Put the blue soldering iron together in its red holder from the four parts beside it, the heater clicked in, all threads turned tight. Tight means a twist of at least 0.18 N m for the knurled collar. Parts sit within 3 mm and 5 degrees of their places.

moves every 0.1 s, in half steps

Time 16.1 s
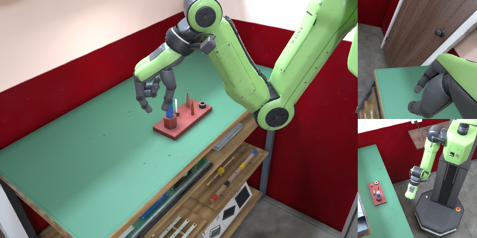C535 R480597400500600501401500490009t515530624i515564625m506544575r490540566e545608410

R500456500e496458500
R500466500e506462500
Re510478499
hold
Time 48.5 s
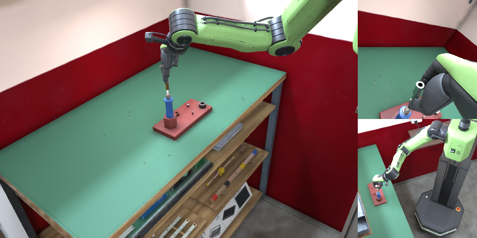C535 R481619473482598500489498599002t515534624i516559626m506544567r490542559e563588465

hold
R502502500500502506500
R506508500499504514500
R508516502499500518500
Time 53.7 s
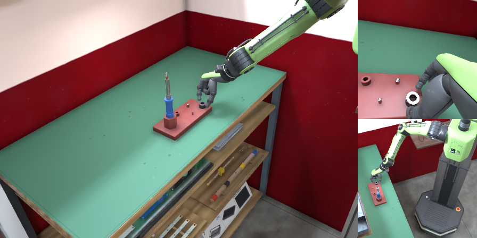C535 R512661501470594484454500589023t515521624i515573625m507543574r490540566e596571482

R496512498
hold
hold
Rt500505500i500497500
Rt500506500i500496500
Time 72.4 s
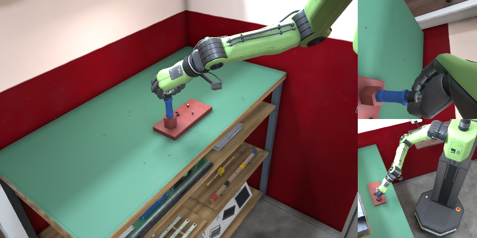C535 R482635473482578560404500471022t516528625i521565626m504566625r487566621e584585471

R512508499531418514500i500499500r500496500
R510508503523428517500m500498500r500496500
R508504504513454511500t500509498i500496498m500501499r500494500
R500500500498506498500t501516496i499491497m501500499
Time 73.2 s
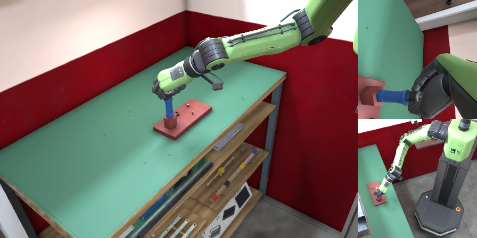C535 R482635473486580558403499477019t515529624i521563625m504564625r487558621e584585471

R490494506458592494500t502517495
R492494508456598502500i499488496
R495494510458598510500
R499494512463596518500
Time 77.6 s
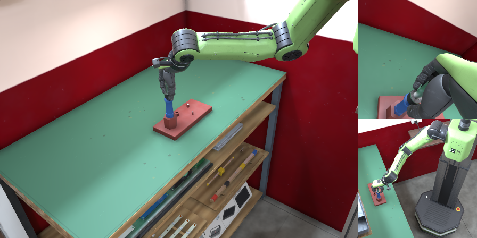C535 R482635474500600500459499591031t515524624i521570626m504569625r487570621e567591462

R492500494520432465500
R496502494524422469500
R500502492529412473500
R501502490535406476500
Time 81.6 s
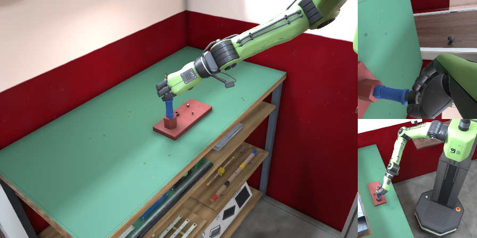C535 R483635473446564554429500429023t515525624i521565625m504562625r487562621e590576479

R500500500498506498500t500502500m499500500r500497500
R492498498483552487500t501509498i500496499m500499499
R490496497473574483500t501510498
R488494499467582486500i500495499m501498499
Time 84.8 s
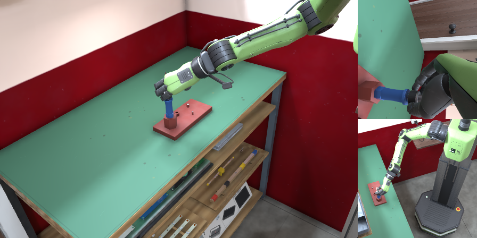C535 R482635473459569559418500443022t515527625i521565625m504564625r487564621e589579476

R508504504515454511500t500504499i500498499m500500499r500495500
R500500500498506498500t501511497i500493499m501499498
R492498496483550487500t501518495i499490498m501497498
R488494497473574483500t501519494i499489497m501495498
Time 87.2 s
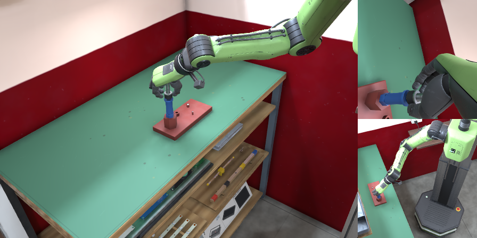C535 R482635473503587549400500506027t515526624i522569626m504568625r487568621e576589466

R510506492542408506500i499494500m500496501
R512506495537414512500t500499500i500498500m500495500r500495500
R512506497531418514500m500495500
R512508501525426517500m500497500r500495500
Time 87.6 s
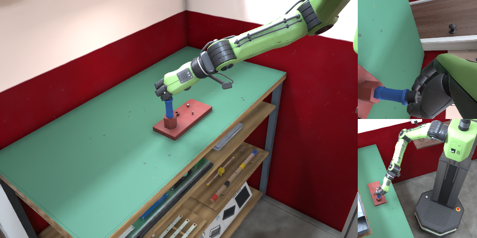C535 R482635473459569559418500443022t515526624i521565626m504563626r487561622e589579476

R508506504513454511500t500508498i500494498m500499499r500497500
R500500500496506498500t501516496i499491497m500498498
R492496498483550487500t501517496i499491497
R488494497475574483500t501514497
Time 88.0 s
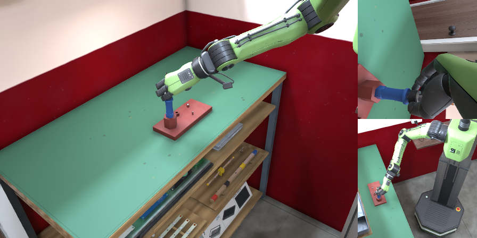C535 R482636473463571560415500447019t515529624i521564625m504563625r487558622e589578477

R488494499467584486500t502515496i500490497m500497499
R488494503461588490500t502516495i500489497m500496499
R488494507458592496500t503518495i500488497
R490492508456596502500
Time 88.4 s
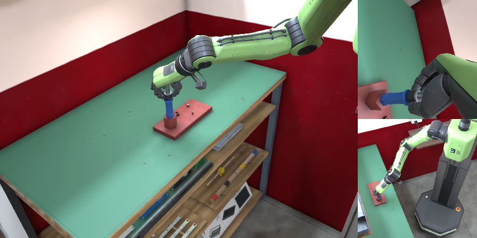C535 R482636473505589545401499512019t514529624i522564626m504562625r487558622e577589466

R495494510458600510500i499488496
R497494510461598518500
R501494510467594524500t502511497i499492498m500498499
R504496508471588529500t501502500i500499500m500499500
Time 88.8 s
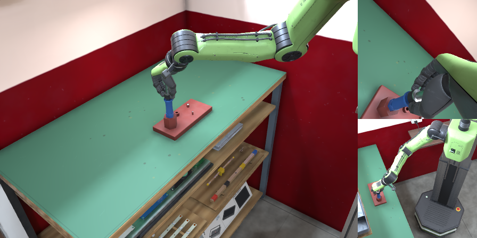C535 R482635474513598514428500569018t514529624i522563626m504562625r487558622e567591462

R506496508478580533500t500499500i500502500m500501500r500501500
R506498506482566537500t501497500i500503500m500503500r500503500
R506498504486550533500t501496500i500504500m500504500r500505500
R504500502493526516500t501495500i500506500m500506500r500508500
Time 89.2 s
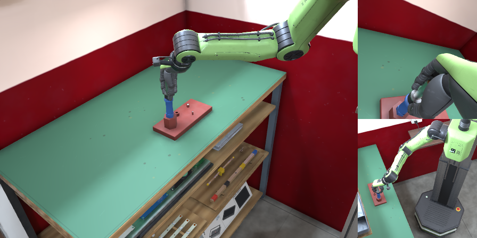C535 R482635474489599497473500596026t514526624i522567626m504566625r487561621e568591462

Rt501497500r500510500
R500500500500500500500i499502499
hold
hold
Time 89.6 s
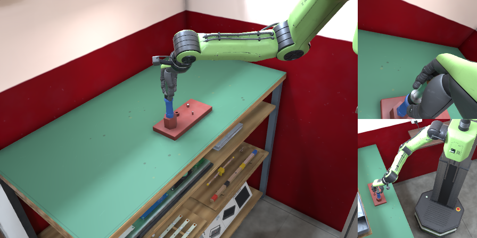C535 R482635474488599497474500597031t515524624i521570625m504570625r487570622e568591462

R498498500507476484500
R494498498514452467500
R492500494518436463500
R496502492522424467500
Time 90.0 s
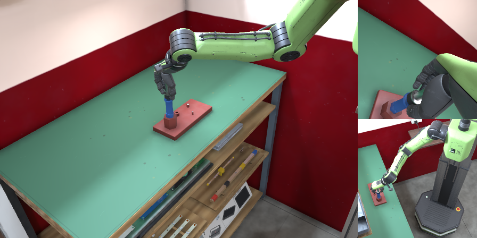C535 R482635474507600505445500584031t515523624i521570625m504570625r487570622e566591462

R498500492527414473500
R500502492533408476500
R503504490537404482500
R505504490541402488500t500505500i500497500m500496500r500496500
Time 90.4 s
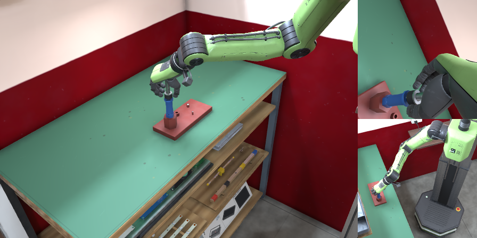C535 R482635473508590542402499520031t515524624i521570625m504570625r487570622e573590464

R507504490544404496500t500506500i500496500m500495500r500495500
R510506492542406504500m500495500r500495500
R512506495539412510500t500499500i500496500m500495500r500495500
R512506497533418514500t500498500i500496500m500495500r500495500
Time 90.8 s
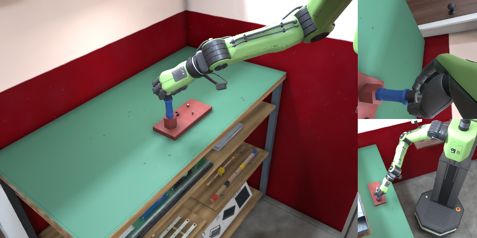C535 R482635473468573561412500453023t515527624i521566625m504564625r487564622e586583473

R512508499527424517500i500496500m500495500r500495500
R510506501519440515500i500496500m500495500r500495500
R502502502502490502500t500504500i500499500m500499500r500496500
R494498500485540489500t501512498i500496499m500498499
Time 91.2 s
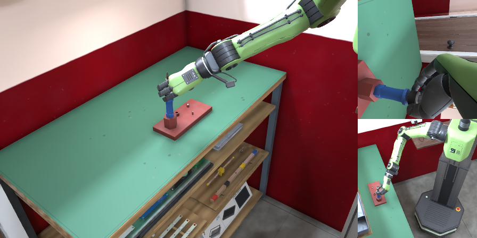C535 R482636473449566556426500433021t515525625i521563626m504561626r487558622e590575479

R490496497475570483500t501519495i500493497m501497497
R488494499469582484500t502520494i500490497m501495497
R488494503463588488500t502519494i499488496m501492497r500499500
R488494505458592494500r500498500
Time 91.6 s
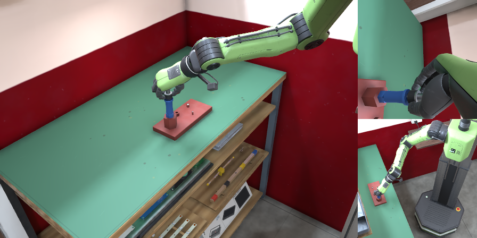C535 R482636473493584555401499489018t514529624i521564625m504561625r487557622e582587469

R490494508456596502500
R495494510456598508500t503518495
R497494510461598516500
R501494510465596522500
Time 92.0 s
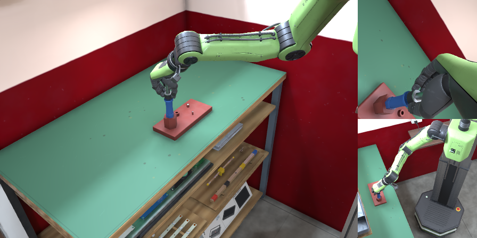C535 R482635474514597521419499558018t514528624i521563625m504560625r487556622e569591463

R502496508469590528500
R504496506476584531500t503514496i500491497m500495498
R506498506480572535500t501505499i500497499m500498499
R506498504486554535500t500499500i500501500m500501500r500501500
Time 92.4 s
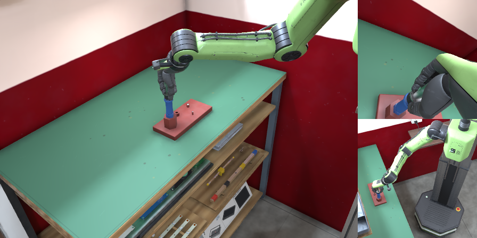C535 R482635474499600500460500592018t515528624i521563625m504560625r487556622e567591462

R502498500498510508500t500498500i500502500m500502500r500503500
R496500498511466477500t500497500i500504500m500503500r500504500
R492500496518438465500t500496500i500504500m500504500r500505500
R494502494522424465500t500496500i500505500m500508500r500512500
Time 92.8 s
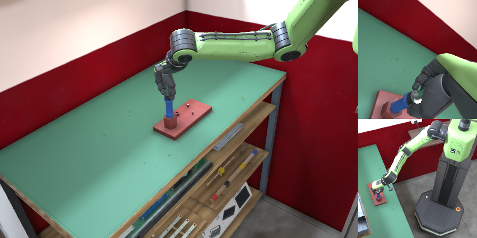C535 R482635474510599508439499580027t514524625i521568625m504564625r487560622e566591462

R496500492529414471500t500498500i500503500
R499502490533406476500r500508500
R503502490537404482500t500501500
R505504490541404488500t501507500i500496500m500496500r500495500
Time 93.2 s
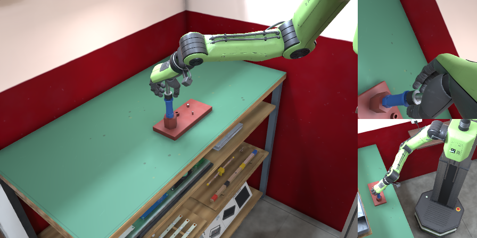C535 R482635473511592537404499530032t515523624i521570625m504570625r487570622e572591464

R508506492544404496500i500495500r500495500
R510506492542406504500t500506500m500496500r500495500
R512506493539412510500t500499500i500495500m500496500r500495500
R512506497533416514500t500499500i499500500m500496500r500495500
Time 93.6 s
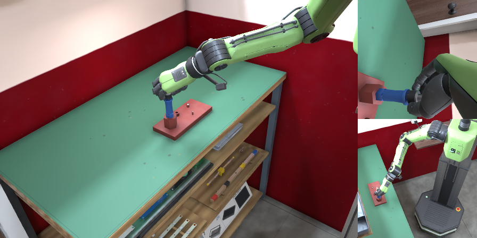C535 R482635473474575561408500460022t515528625i521566625m504565625r487564622e586583472

R512506501527424517500m500496500r500495500
R510506503519440515500m500495500r500495500
R502502502502490502500t500506499i500497500m500500499r500498500
R494498498485542489500t501513497i500492499m500499499
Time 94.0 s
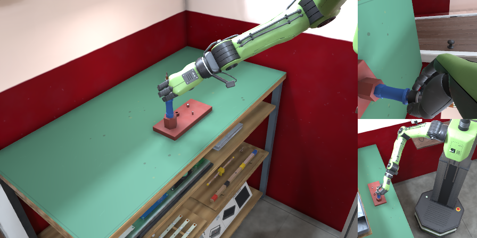C535 R483636473450566556425500433021t515527625i521565626m504563625r487558622e590575479

R490496497475570483500i500493498
R488494499469580486500t501510497
R486494503463586488500t501511497i500494498m500497499
R488494505460592494500t502513497i500492498
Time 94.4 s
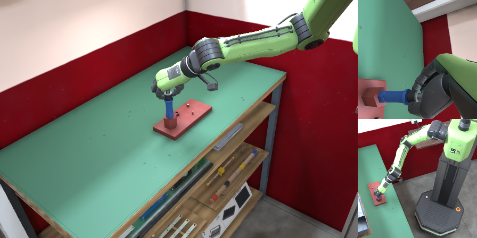C535 R482636473488581557402499480020t515529624i521564625m504563625r487558622e582587469

R490492506456596500500t502515496i500491498m500496499
R492494508456598508500t503516495i500490497
R497494510461598516500t503518494i499489496
R501494510465598522500t503513496i499492497
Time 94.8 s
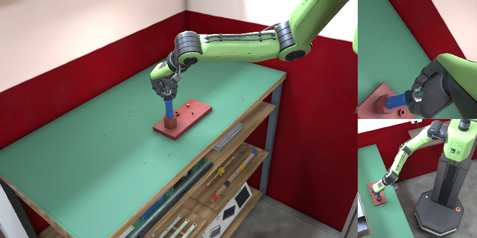C535 R482636474515597521419500558017t514530624i521565625m504562625r487559622e569591462

R502494508469590528500t501504499i499497499m500499499
R504494508476582533500t500498500i500500501m500501500r500501500
R506496506480572537500t500497500i500502500m500503500r500503500
R506498506484558535500t501496500i500503500m500504500r500504500
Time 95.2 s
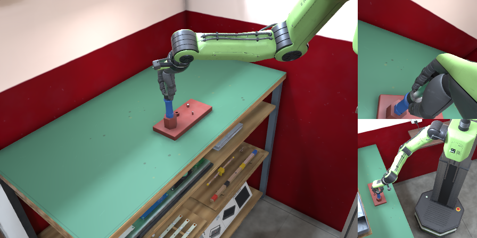C535 R482635474495600498465500594022t513527624i521566626m504563625r487560622e567591462

R506500504491532522500t501496500i500504499m500505500r500505500
Rm500505501r500510500
Ri500502500r500508500
Rt501499500
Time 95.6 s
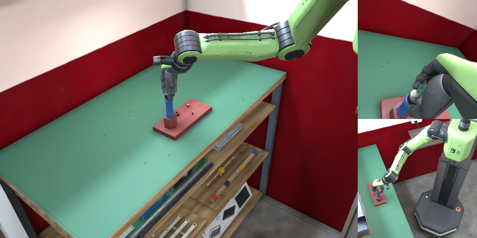C535 R482635474488599497473500596030t514524624i521570625m504569625r487570622e569591463

R498498500502496496500m500501500
R496498498507478482500
R494500496512454467500
R494500494518436465500
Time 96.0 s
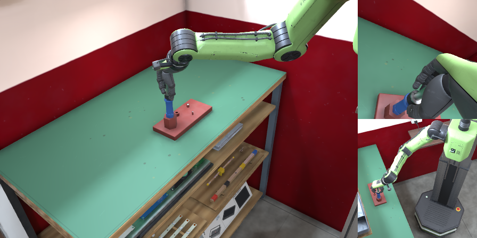C535 R482635474504600503451500587031t515524624i521570626m503569625r487570622e566591462

R494502494522424467500
R498500492527414471500
R499502490533408476500
R503504490537404482500
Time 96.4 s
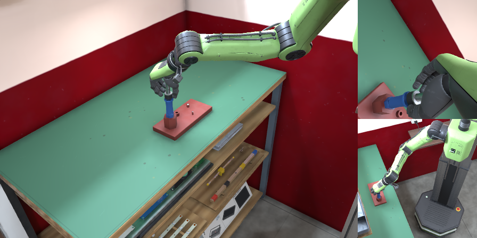C535 R482635473513594532408500538031t515524624i521570626m503569625r487570622e570591463

R505504490541402488500t500503500i500495500m501496500r500496500
R507504490544404496500t500504500m501495500r500495500
R510506492542408504500i500494500m500495500r500495500
R512506495539412510500t500503500i500494500m500495500r500495500
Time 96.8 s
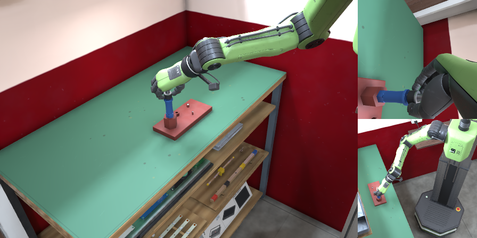C535 R482635473480577560405500468023t515527624i521565626m504564625r487565622e582586469

R512506497533416514500t500503500i500497500m500495500r500495500
R512506499525426517500t500499500i500500499m500495500r500495500
R510506503519442515500t500504499i500496499m500499499r500494500
R502502502502490502500t500511497i500493498m500498498
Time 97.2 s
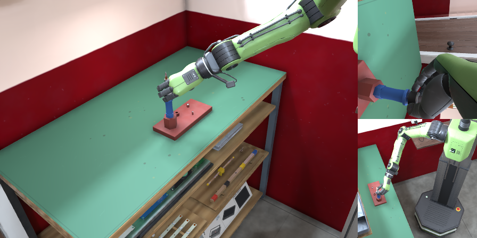C535 R482636473445563554430501428022t516526624i521564625m504562626r487560622e590575479

R494498500485540489500t501518495i499489497m500497498
R490496499475568483500t500513497i499492498m500497499
R488496499471580483500i499492498m500496499
R488496503463586488500t501512497i500491498
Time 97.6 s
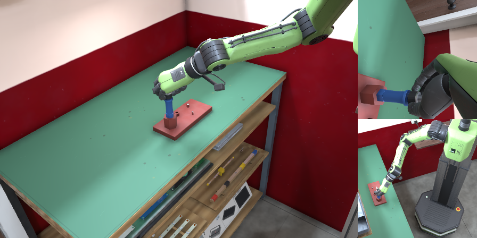C535 R482636473483579559404500472019t515528624i521562626m504562625r487557622e585584472

R488496507458592494500t502514496i500491497
R493494510456594500500t502516496i500490497
R495496510458596508500t503518495i499489496m501495498
R497496512461596516500
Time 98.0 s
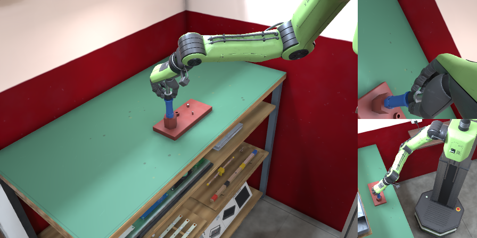C535 R481636473512593534406499535018t514529624i522562625m504562625r487557622e572591463

R501496512465594522500
R504496510471590525500
R506496508475582529500t503513497i499492498m500496499
R508498506480568535500t501504499i500497499m500499500
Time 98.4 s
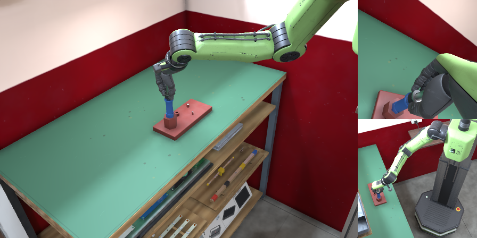C535 R482635474503600501455500589018t514529624i521562626m504562625r487557622e566591461

R508498504486552533500t500499500i500501500m500501500r500501500
R502498502498510506500t500497500i500502500m500502500r500503500
R496500498511464477500t500496500i500503500m500503500r500504500
R492500496518438467500t500496500i500504500m500505500r500505500
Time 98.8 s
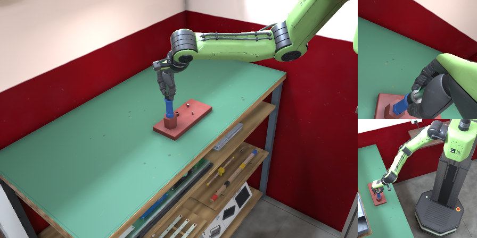C535 R482635474504600503451499587024t514525624i521565626m504565625r487560622e566591462

R494500494522424467500t500496500i500505500m500505500r500510500
R498500492527414471500t500499500m500504500r500510500
R499502490533408476500t501500500r500507500
R503502490537404482500
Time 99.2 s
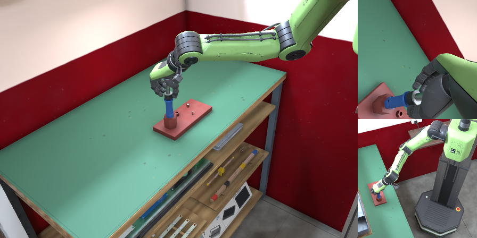C535 R481635474513594532408499538031t515523624i521569626m504569625r487570622e570591463

R505504490541404488500t501505500i500494499m500496500r500495500
R507506490544404496500m500495500
R510506492542406504500t500505500i500494500r500495500
R512506493539412510500t500504500i500496500m500495500r500495500
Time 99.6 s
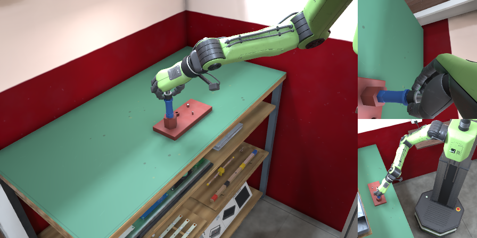C535 R482635473479577560405500468023t515527624i521565626m504565625r487565622e583586470

R512506497533418514500t500499500i500501500m500495500r500495500
R512506501525426517500m500495500r500495500
R510506503519442515500t500505499i499496499m500500499r500495500
R502502502502490502500t500514497i499491498m500499499r500497500
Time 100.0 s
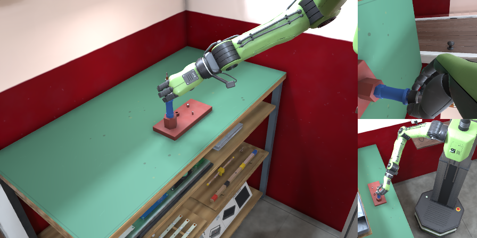C535 R482636473445563554430501429022t516526624i521565625m504561626r487559622e591575479

R494498498485540489500t501519495i499489497m500499498
R490496497475568483500t501514497i500492498m500498499
R488494499471578483500i500490498m500497499r500499500
R488494503463586488500t502515496i500489497m500496499
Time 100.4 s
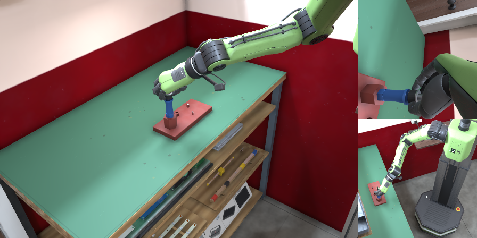C535 R482636473482579559404500471019t514529624i521564626m504562625r487557622e585584472

R488494505458592494500t502517495i499488496
R490494508456598500500t503519494i499488496
R493494510456598508500
R497494510461598516500
